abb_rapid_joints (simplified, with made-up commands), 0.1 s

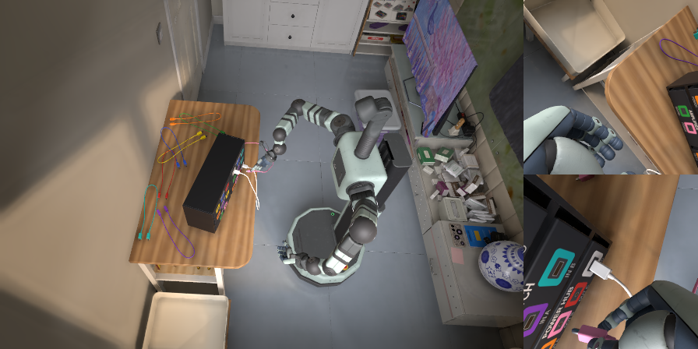R joints 59 55 109 121 62 45 87, 508 -179 96, 77 52 -36, -4 -52 -85, 1, tips 13 30 105, 13 50 106, 6 37 54, -8 35 48. L joints 155 38 -41 120 -43 -22 52, 417 306 219, 28 -94 -19, -43 -30 86, 24, tips 12 -21 104, 18 -58 106, 3 -57 105, -10 -58 102. Torso joints 714. Base. Camera 637 867 1658, -10 -54 -83, -99 9 5
T_ROB_R: MoveAbsJ [58.6,55.1,109.1,120.8,61.6,45.4,86.6], v10, fine, tool0;
T_ROB_R: g_MoveTo 1.3;
T_ROB_R: Set_thumb [12.7,29.6,104.5];
T_ROB_R: Set_index [13.3,49.7,105.8];
T_ROB_R: Set_middle [5.5,37.2,54.5];
T_ROB_R: Set_ring [-8.2,35.1,48.4];
T_ROB_L: MoveAbsJ [154.6,37.5,-41.1,120.4,-43.0,-21.7,51.6], v10, fine, tool0;
T_ROB_L: g_MoveTo 23.6;
T_ROB_L: Set_thumb [12.4,-21.4,104.1];
T_ROB_L: Set_index [17.6,-57.9,105.6];
T_ROB_L: Set_middle [3.5,-57.3,105.1];
T_ROB_L: Set_ring [-10.4,-57.8,102.2];
Set_torso [714.2];
Set_base [0.0,0.0,0.0];

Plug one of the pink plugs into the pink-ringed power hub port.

T_ROB_R: MoveAbsJ [55.6,49.2,108.0,115.7,55.8,50.8,94.0], v300, fine, tool0;
T_ROB_R: g_MoveTo 0.0;
T_ROB_R: Set_thumb [12.7,37.7,102.3];
T_ROB_R: Set_index [14.8,40.9,102.7];
T_ROB_R: Set_middle [5.5,37.2,54.7];
T_ROB_R: Set_ring [-8.2,35.2,48.3];
T_ROB_L: MoveAbsJ [154.6,37.5,-41.2,120.4,-43.0,-21.7,51.6], v10, fine, tool0;
T_ROB_L: g_MoveTo 23.5;
T_ROB_L: Set_thumb [12.6,-21.1,104.1];
T_ROB_L: Set_index [17.6,-57.8,105.6];
T_ROB_L: Set_middle [3.5,-57.5,105.1];
Set_base [0.1,0.0,0.0];
